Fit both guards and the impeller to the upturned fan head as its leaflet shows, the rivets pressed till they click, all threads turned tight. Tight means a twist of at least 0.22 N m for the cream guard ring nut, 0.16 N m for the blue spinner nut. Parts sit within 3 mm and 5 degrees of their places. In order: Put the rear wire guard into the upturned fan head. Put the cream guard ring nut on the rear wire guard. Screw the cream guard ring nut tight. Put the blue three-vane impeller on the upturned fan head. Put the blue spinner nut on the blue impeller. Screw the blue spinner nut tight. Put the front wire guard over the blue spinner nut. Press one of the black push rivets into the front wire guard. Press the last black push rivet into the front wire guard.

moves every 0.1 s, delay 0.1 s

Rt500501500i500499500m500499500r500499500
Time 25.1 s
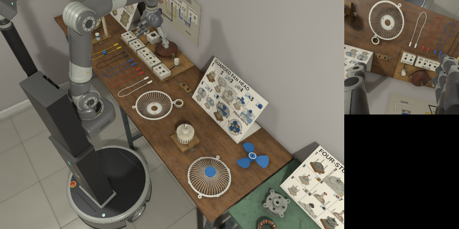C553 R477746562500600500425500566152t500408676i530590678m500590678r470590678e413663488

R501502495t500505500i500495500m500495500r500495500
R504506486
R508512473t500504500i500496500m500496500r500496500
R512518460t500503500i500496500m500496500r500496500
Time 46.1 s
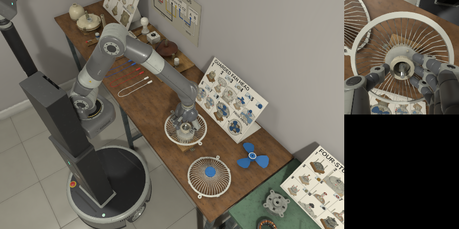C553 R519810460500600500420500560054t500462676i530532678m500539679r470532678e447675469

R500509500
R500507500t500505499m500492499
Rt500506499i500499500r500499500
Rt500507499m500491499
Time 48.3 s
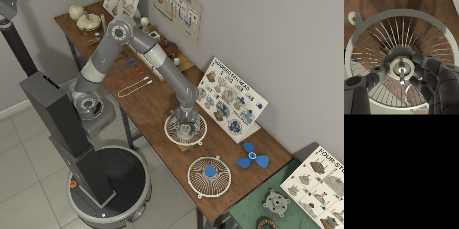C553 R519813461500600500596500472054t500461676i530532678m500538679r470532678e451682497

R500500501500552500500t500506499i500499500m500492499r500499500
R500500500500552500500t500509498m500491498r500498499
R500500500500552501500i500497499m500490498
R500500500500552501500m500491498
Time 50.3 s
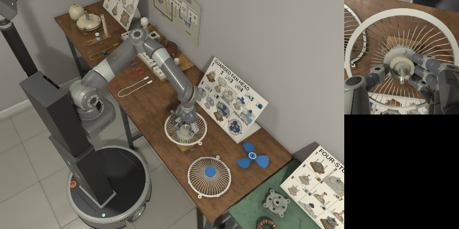C553 R519813461500600499435500576053t500462676i530531677m500538679r470530677e460732539

Ri500501500m500493499r500501500
R500500500500500500500t500503500m500496500
Rt500501500i500499500m500501500r500499500
Rt500499500i500501500m500502500r500501500
Rt500497500i500503500m500503500r500503500
R500500500500488500500t500496500i500505500m500504500r500505500
R500500500500467500500t500493500i500510500m500505500r500510500
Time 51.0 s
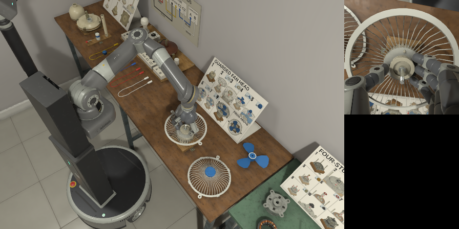C553 R519813461500600500433500574058t500460676i530533678m500541679r470533678e460730539

R500499500500452500500t500496499m500502499
R499499500500448500500m500500499r500506500
R500499501500448500500e495469487
R500499501500448500500m500499500
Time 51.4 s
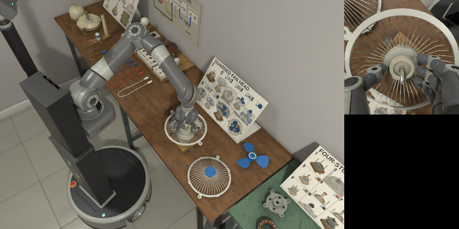C553 R519813461500600500401500511065t500455676i530542678m500543678r470541678e458716533

R500500500500447500500
R499500500500447500500
R500499500500448500500
R500499500500448500500
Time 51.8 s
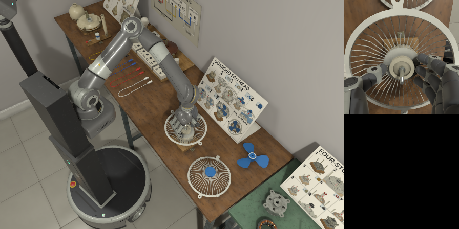C553 R519813461500600500424500435064t500455675i530542678m500543678r470542678e456702524

R500499501500448500500
R499499500500448500500e494478478
R499499500500448500500
R499500500500448500500
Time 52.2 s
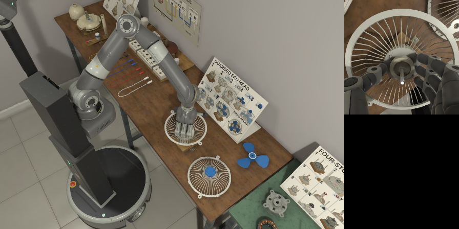C553 R519813461500600500495500400064t500455675i530542678m500543678r470542678e453692513

R499500500500448500500
R499499500500448500500
R500499500500448500500
R500499499500448500500
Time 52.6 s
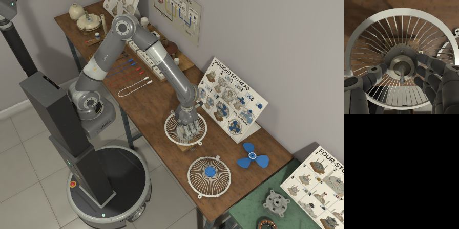C553 R519813461500600500569500427064t500455675i530542678m500543678r470542678e451684501

R500500499500448500500
R500500500500448500500e498492480
R500499500500448500500
R500499500500448500500
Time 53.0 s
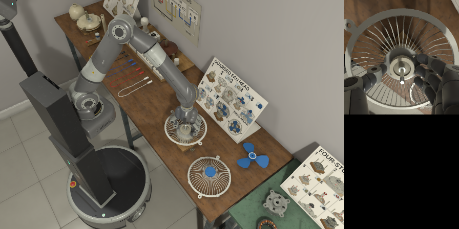C553 R519813461500600500600500500064t500455675i530542678m500543678r470542678e450679492

R500500499500448500500
R500500499500448501500
R500500500500448501500
R500500500501448500500
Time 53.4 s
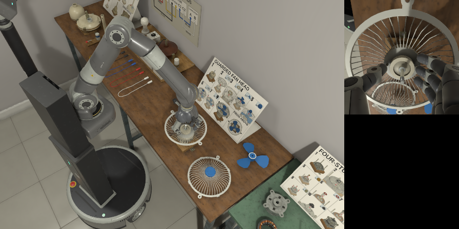C553 R519813461500600500569500573064t500455675i530542678m500543678r470542678e449677483

R500499500501448500500
R501499500500448500500e499498487
R501500500500448500500
R500500500500448500500
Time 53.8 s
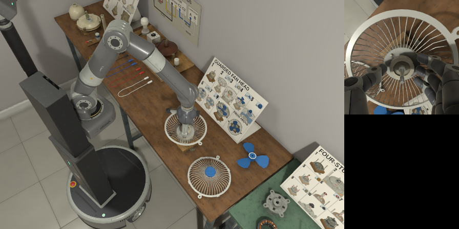C553 R519812461500600500495500600064t500455675i530542678m500543678r470542678e448676476

R500500500500448500500
R500500500500448500500
R500500500500460500500
R500499500500481500500
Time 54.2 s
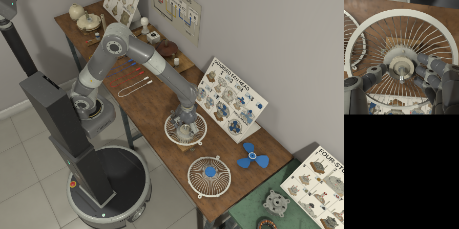C553 R519812461500600500426500567064t500455675i530542678m500543678r470542678e448676469

hold
R500500501
hold
Rt500505500i500495500m500495500r500495500
hold
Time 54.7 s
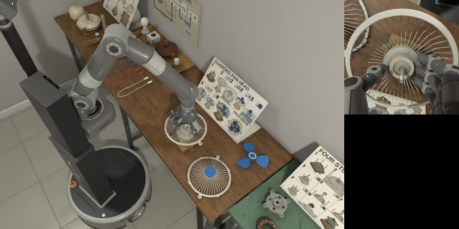C553 R519812461500600500420500560064t500455675i530542678m500542678r470542678e448676469

Rm500495500r500495500
Rt500504500i500495500m500495500r500495500
Rt500504500m500499500
Rt500504500
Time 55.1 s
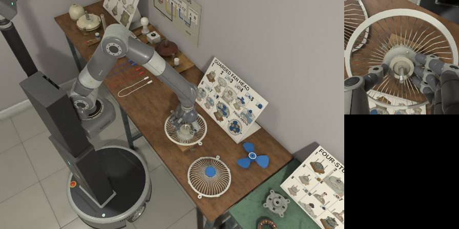C553 R519812461500600500420500560055t500460676i530536678m500538678r470536678e448676469

Rt500508499i500497500m500494499r500497500
Rt500517496i500493499m500488498r500492498
Rt500523493i500490497m500485496r500489497
Rt500519495i500493498m500486497r500493498
